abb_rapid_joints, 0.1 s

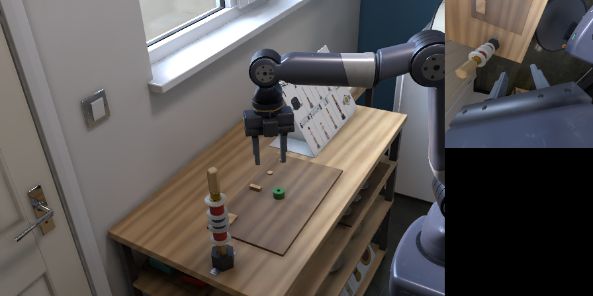R joints -26 23 64 5 94 80, 457 215 352, -4 7 -100, -80 -60 -1, 50. Torso joints 482. Base. Camera -26 1044 984, 51 -68 -53, -83 -55 -9
MoveAbsJ [-26.1,23.0,63.6,4.6,93.9,79.8], vmax, fine, tool0;
g_MoveTo 50.3;
Set_torso [482.3];
Set_base [0.0,0.0,0.0];

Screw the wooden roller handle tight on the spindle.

Stop;
